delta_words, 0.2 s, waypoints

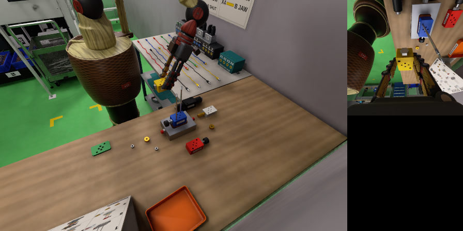R -40 408 569, -44 87 -23, 46 0 -89, 45. Base. Camera 650, 0 74 67, 100 0 0

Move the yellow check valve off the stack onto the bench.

R left 12 down 49 away 14 tipaway 0 close 11 B500500500
